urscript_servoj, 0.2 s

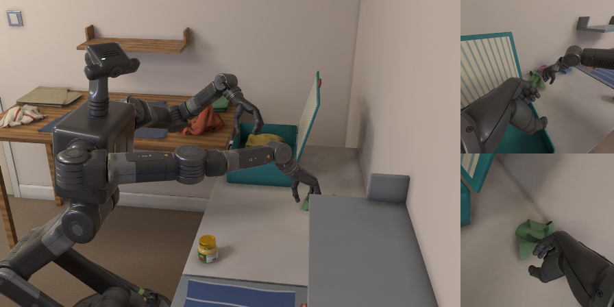R joints 92 -19 -88 17 72 -51 22, 697 122 58, 0 0 -100, 94 34 0, 23, tips 15 28 125, 21 66 126, 4 66 125, -12 67 122, -28 68 109. L joints 37 60 3 109 92 -79 26, 474 306 222, -1 -60 -80, -98 16 -11, 45, tips 15 -17 124, 21 -77 125, 4 -77 125, -13 -77 122, -28 -79 109. Torso joints 208. Base. Camera 666 -1375 951, -13 89 -44, 99 15 0
servoj([1.6087, -0.3372, -1.5387, 0.3051, 1.2592, -0.8939, 0.3872]) # right
rq_move(193) # right
set_thumb([0.015, 0.028, 0.125]) # right
set_index([0.021, 0.066, 0.126]) # right
set_middle([0.004, 0.066, 0.125]) # right
set_ring([-0.012, 0.067, 0.122]) # right
set_little([-0.028, 0.068, 0.109]) # right
servoj([0.6457, 1.0454, 0.0526, 1.8942, 1.6107, -1.3712, 0.4578]) # left
rq_move(137) # left
set_thumb([0.015, -0.017, 0.124]) # left
set_index([0.021, -0.077, 0.125]) # left
set_middle([0.004, -0.077, 0.125]) # left
set_ring([-0.013, -0.077, 0.122]) # left
set_little([-0.028, -0.079, 0.109]) # left
set_torso([0.208])
set_base([0.000, 0.000, 0.0000])

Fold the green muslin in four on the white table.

servoj([1.6034, -0.4088, -1.5139, 0.1622, 1.2822, -0.8675, 0.3020]) # right
set_index([0.021, 0.065, 0.126]) # right
set_ring([-0.013, 0.067, 0.122]) # right
servoj([0.6081, 1.0378, 0.0869, 1.9007, 1.6243, -1.3547, 0.4683]) # left
rq_move(136) # left
set_ring([-0.013, -0.077, 0.121]) # left
